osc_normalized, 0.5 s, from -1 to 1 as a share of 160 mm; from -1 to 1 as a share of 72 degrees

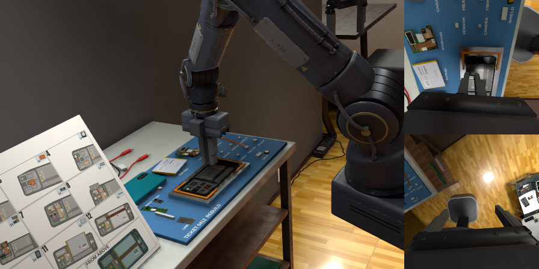R 438 -182 265, 0 0 -100, 0 -100 0, 110. L 432 319 54, 0 0 -100, -95 -32 0, 12. Base. Camera -434 877 557, 78 -49 -39, -57 -82 -10

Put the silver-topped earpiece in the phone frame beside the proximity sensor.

[0.000, 0.002, 0.000, 0.000, 0.000, 0.000, -1.00, -0.320, 0.451, -0.016, -0.005, -0.002, 0.051, 0.82, 0.000, 0.000, 0.000]
